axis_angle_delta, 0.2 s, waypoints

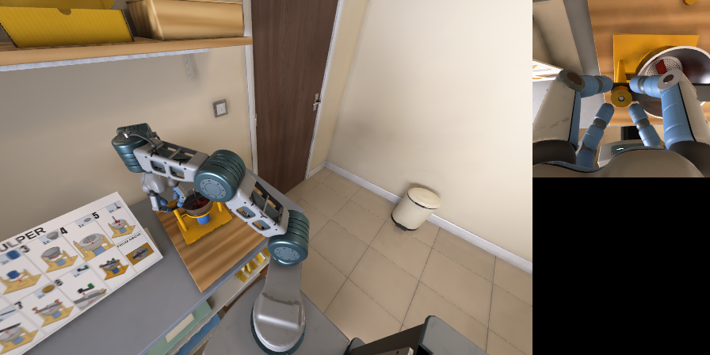R 549 55 204, 0 0 -100, -77 -64 0, 38, tips 0 -29 158, 29 0 158, 0 29 157, -28 0 157. Base. Camera 1 105 701, 54 -52 -66, -70 -72 0

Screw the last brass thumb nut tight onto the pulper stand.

rotation: -0.05 -0.08 -1.00 0.1; gripper: 4.8; thumb: 0.0 -0.5 0.0; index: 0.5 0.0 0.0; middle: 0.0 0.5 0.0; ring: -0.5 0.0 0.0
base: 0.0 0.0 0.0
